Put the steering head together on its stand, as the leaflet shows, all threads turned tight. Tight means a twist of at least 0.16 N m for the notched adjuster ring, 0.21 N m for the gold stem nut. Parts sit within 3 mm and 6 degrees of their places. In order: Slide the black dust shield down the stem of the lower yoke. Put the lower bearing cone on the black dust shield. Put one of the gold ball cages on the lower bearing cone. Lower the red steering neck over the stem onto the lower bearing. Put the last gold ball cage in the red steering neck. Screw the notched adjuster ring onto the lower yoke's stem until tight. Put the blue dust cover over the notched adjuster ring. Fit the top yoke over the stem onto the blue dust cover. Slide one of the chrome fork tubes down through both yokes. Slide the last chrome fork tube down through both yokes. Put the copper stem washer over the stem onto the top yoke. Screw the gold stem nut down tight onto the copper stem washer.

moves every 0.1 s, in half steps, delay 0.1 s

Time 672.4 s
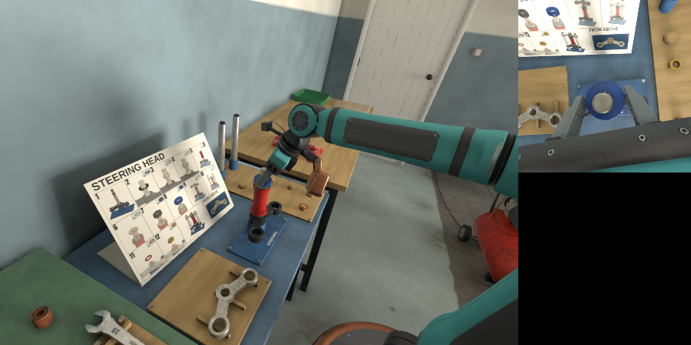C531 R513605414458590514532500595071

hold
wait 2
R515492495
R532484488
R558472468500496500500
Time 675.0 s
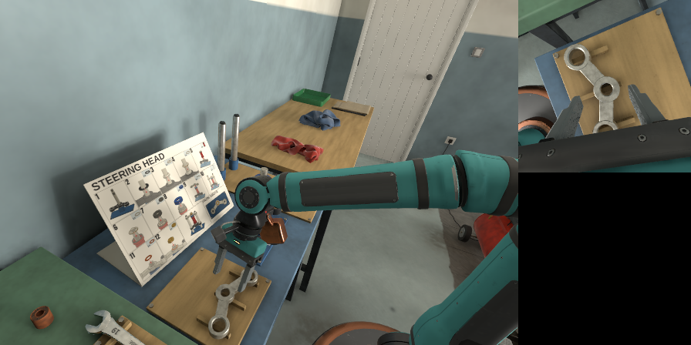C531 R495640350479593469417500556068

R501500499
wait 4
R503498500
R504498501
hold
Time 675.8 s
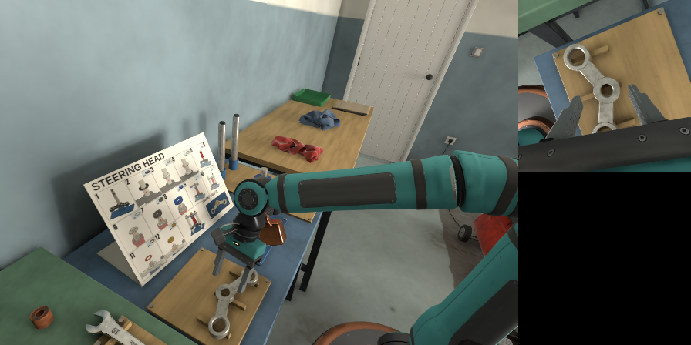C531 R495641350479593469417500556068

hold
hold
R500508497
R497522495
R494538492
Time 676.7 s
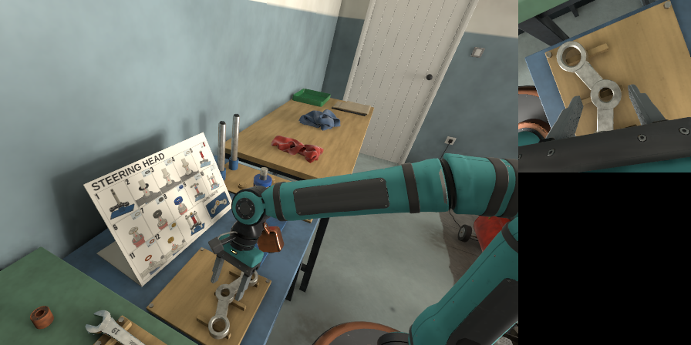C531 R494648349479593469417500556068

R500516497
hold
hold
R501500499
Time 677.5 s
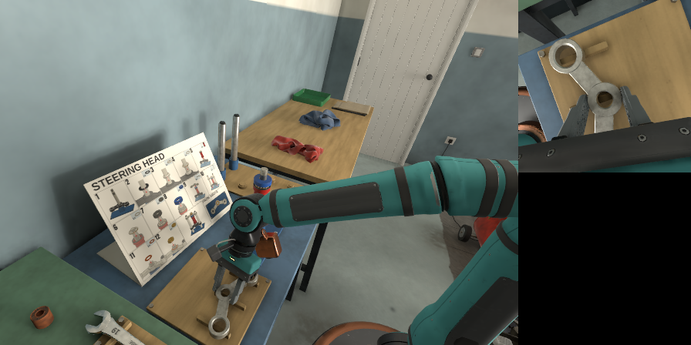C531 R494652349479593469417500555047

R503498500500500500490
R501498499500500500490
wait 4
R503482500
R506462502
R520430507
R539404516
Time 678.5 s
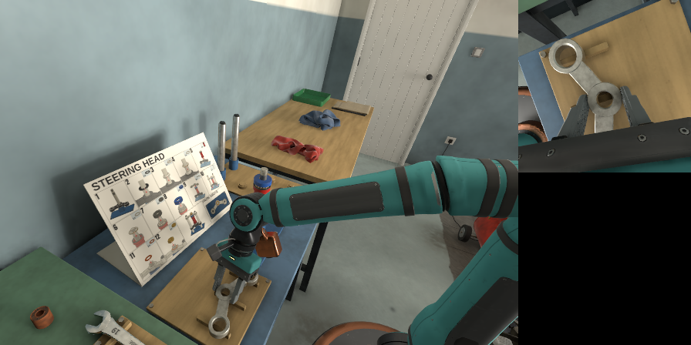C531 R494649349479593469417500556047

R560386526
R573380535
R578380545
R580382552
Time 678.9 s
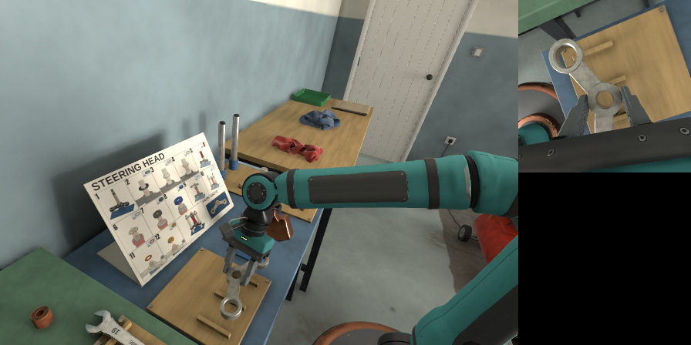C531 R501635352479593469417500556047

R577384561
R573386568
R568388577
R562390584
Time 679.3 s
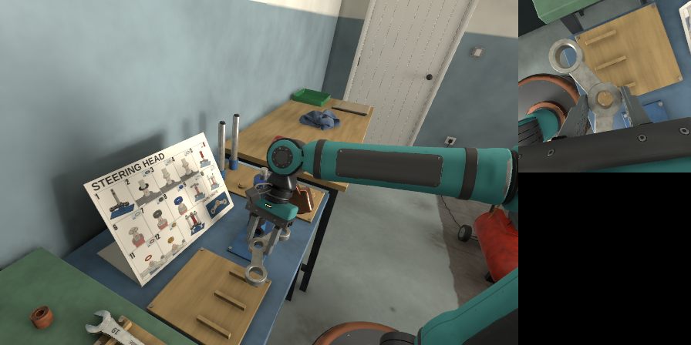C531 R513617361479593469417500556047

R551394593
R541398601
R527406612
R514414620
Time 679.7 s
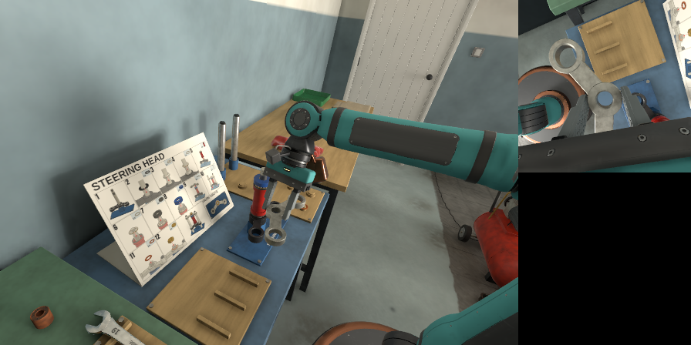C531 R522598377479593469417500556047

R495426626
R481440630
R462462630
R452486623
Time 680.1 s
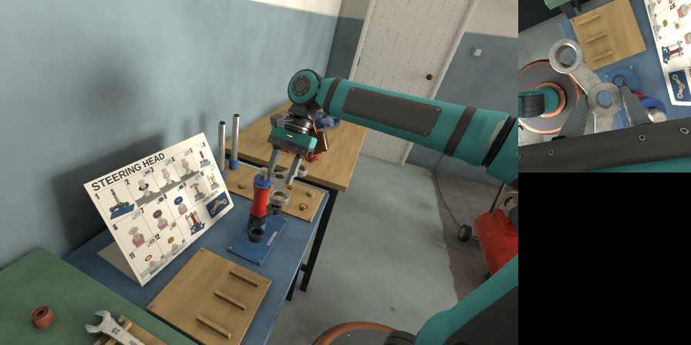C531 R521587397479593469417500555047

R456508595
R467520564
R482518532
hold
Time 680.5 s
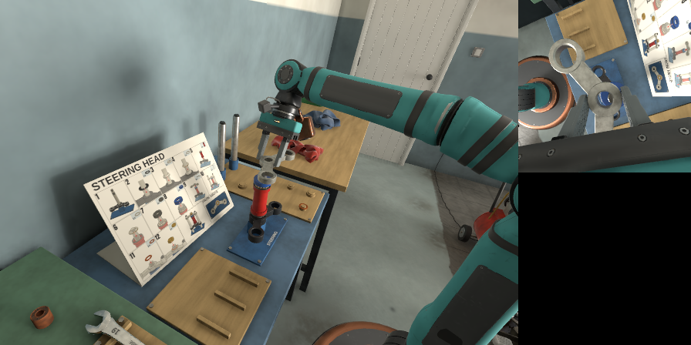C531 R514588411479593469417500555047

hold
hold
R501498499
hold
hold
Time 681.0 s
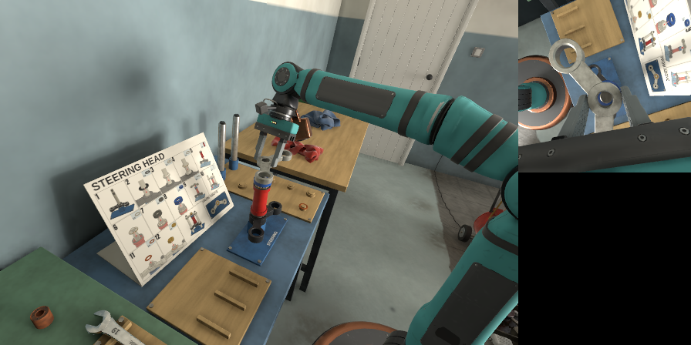C531 R513589413479593469417500556047

hold
R501504499
R500510500
R500516500
R500520500
R503530500
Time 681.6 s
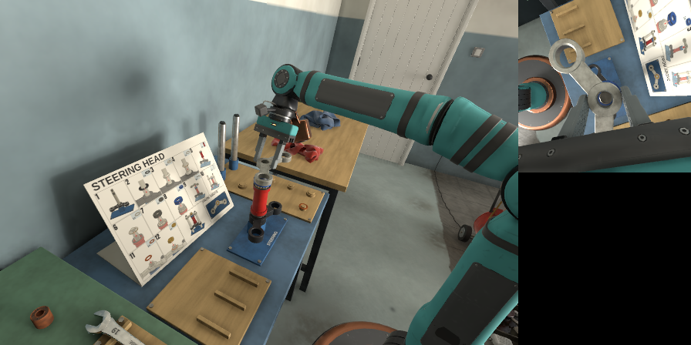C531 R513591413479593469417500555047

R504538498
R504540498
R501538499
R501528499
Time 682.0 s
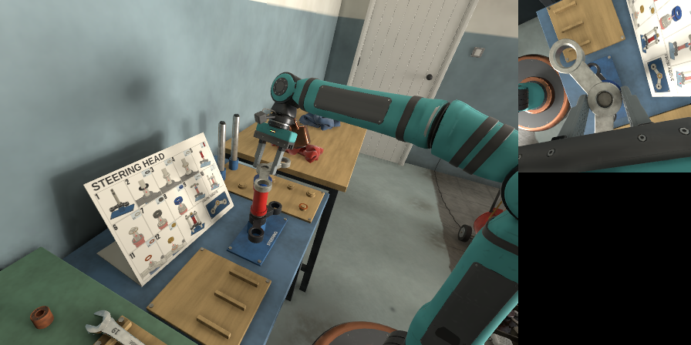C531 R513597413479593469417500555047

R501518499
R501510499
hold
R501500499
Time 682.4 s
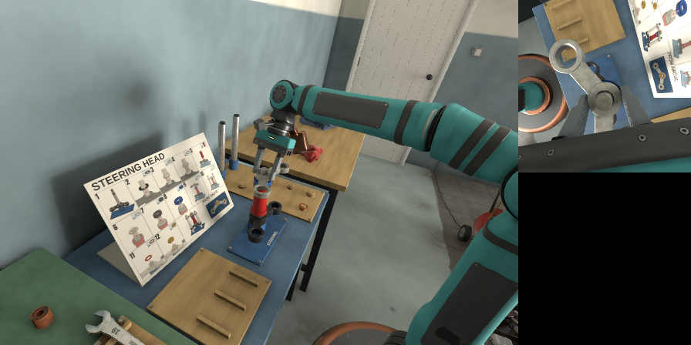C531 R513601413479593469417500556047

hold
hold
R501498499500500500517
hold
hold
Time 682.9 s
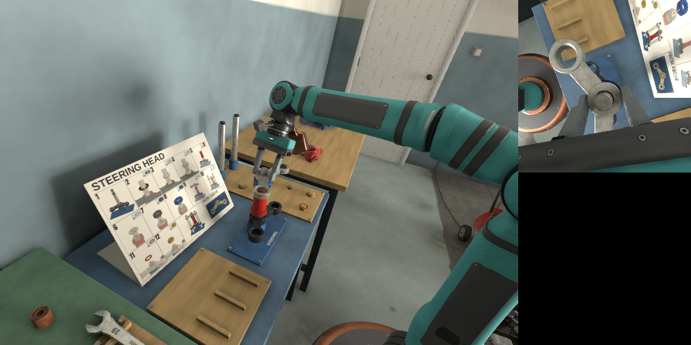C531 R513601413479593469417500556051

hold
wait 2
R507484507
R512470519
R513448549499506501500
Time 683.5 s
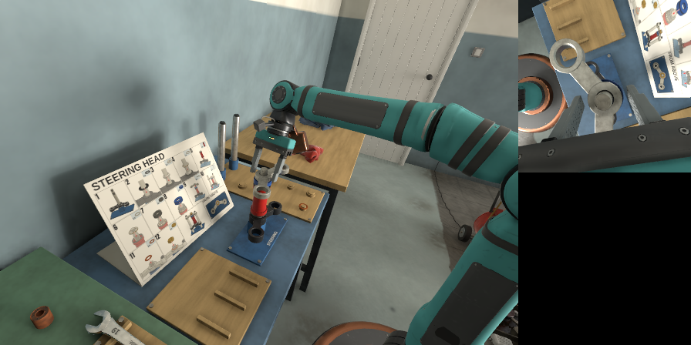C531 R514600414479593469417500556064

R506434575499512501492
R488432601496524504500
R469438617495538506500
R452448623492554509500
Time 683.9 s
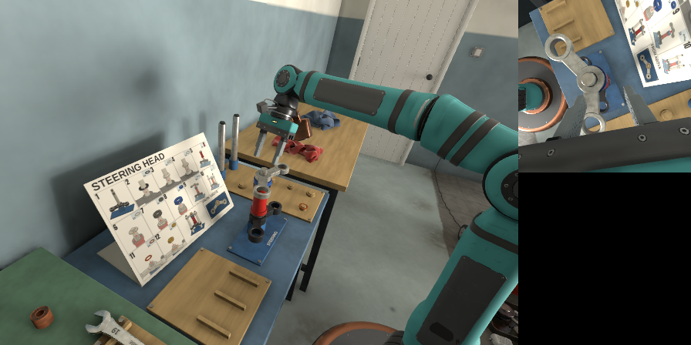C531 R514591425476592470421500562056

R444456624491568510500
R442462617491578513500
R443468610492584515500
R445474601494586516500
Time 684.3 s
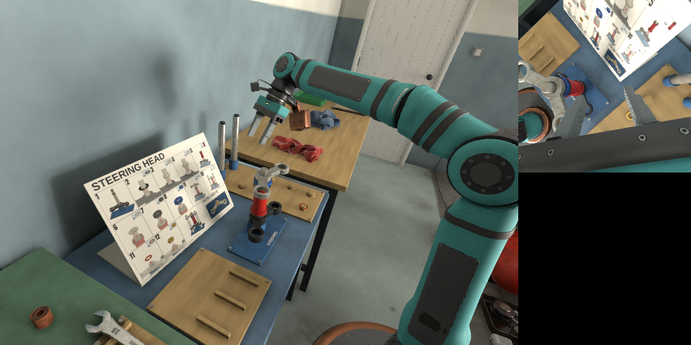C531 R504584446459589478453500588056

R443478597495586517500
R443480597497586519500
R440482601498586520500
R434486607501584520500
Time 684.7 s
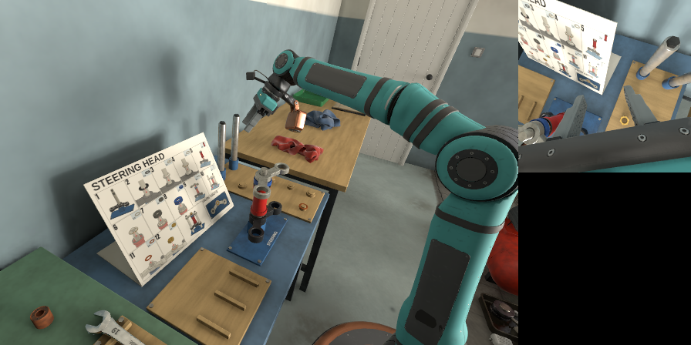C531 R496581460447585496492500600056

R429490616504580517500
R424500619505568515500
R425512615505554512500
R437522589505538510500
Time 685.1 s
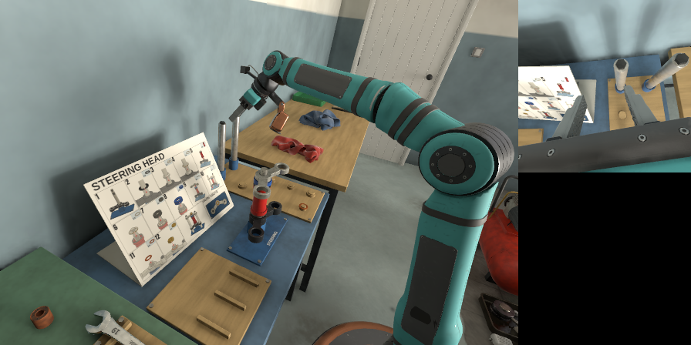C531 R485580478443580520533501594056

R454528561503526505500
R473522530503514503500
hold
hold
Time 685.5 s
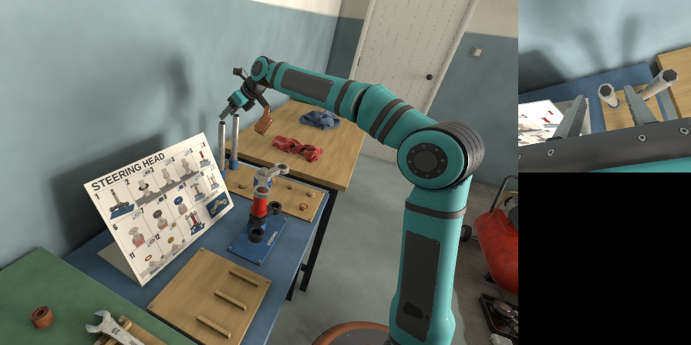C531 R477584488444578529546501589056

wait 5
R500498497
hold
hold
R497508500
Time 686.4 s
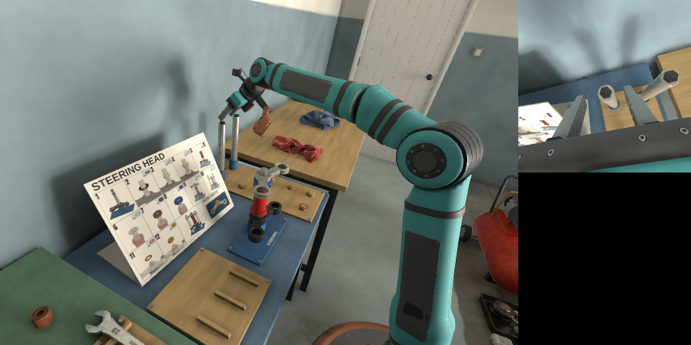C531 R477585488444578529547500588056

R493520502
R488538505
R485546505
R485544505
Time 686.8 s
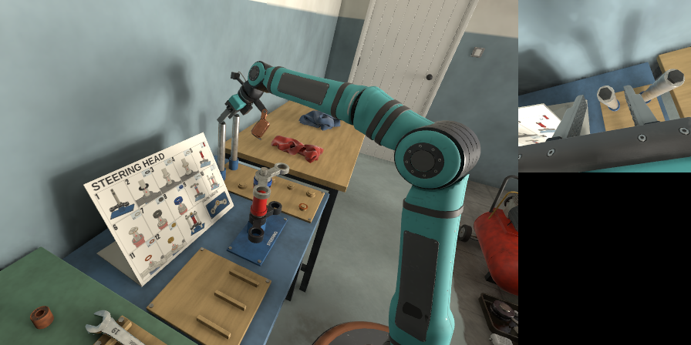C531 R475589489444578529547500588056

R489536504
R492526503
R494518500
hold
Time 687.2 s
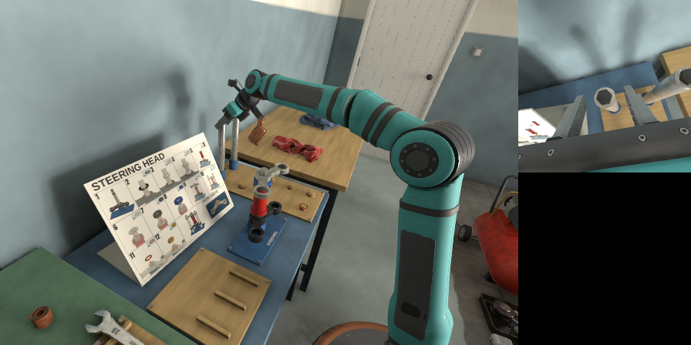C531 R473595490444578529547500588056

hold
hold
R501498499500500500460
R500498500500500500460
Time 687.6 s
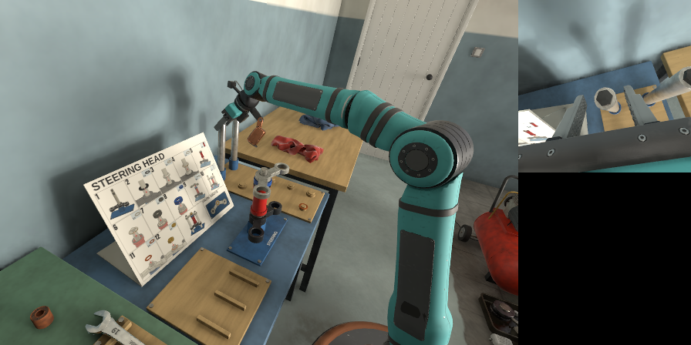C531 R473596490444578529547500588044

R501498499500500500460
R501498499500500500490
R501498499501500501490
R501498499500500500490
hold
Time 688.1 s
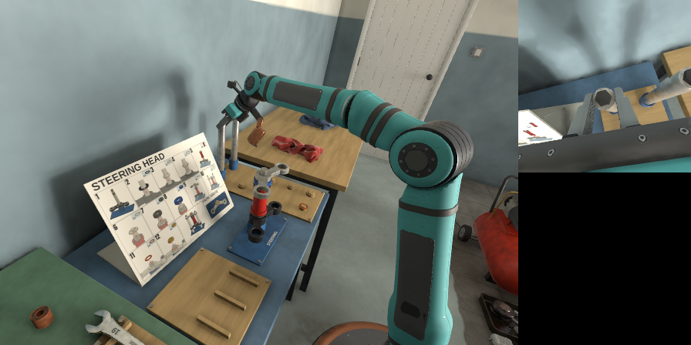C531 R473596490444578529547500588030

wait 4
R501482499
R501464499
R501436499
R503416497501500501500
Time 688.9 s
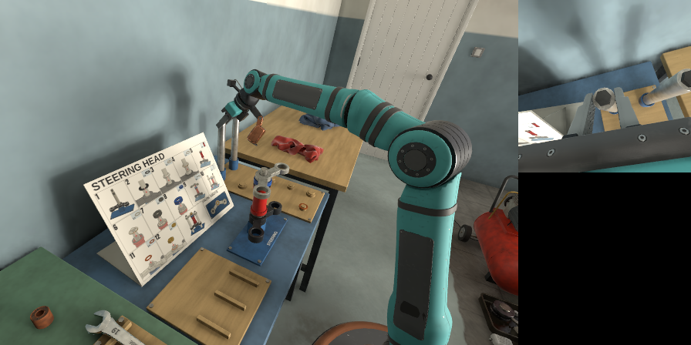C531 R473594490445578529547500588029

R503396497
R504388493
R510378477
R519378455503498503500
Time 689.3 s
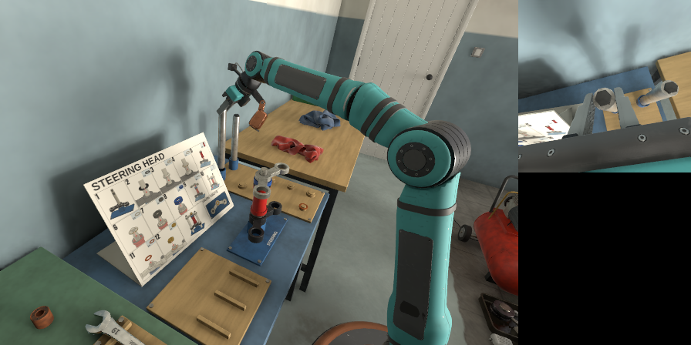C531 R473577489445578529547500588029

R528378429503496503500
R537384410501494501500
R542392398501492501500
R543400391501490501500
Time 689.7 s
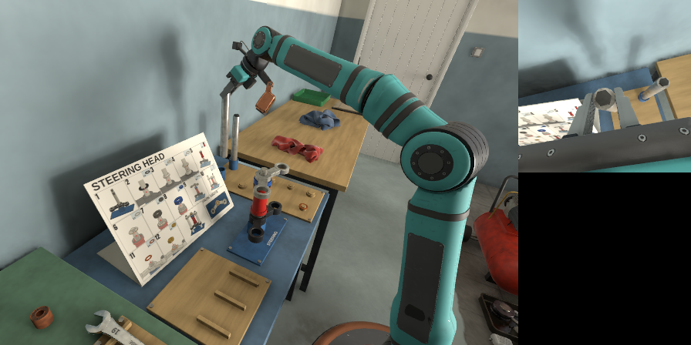C531 R478559477444578528544500590029

R546408385501488501500
R548412380501488501500
R548420377500486500500
R550424374500486500500
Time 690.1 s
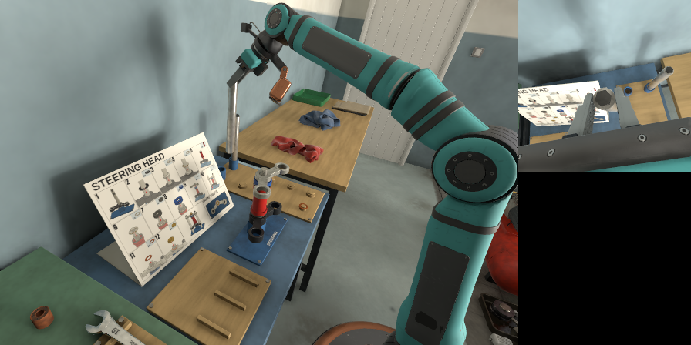C531 R484547461442578525539500592029

R550432371500484500500
R552436369501484501500
R553440365501482501500
R554446364500484500500
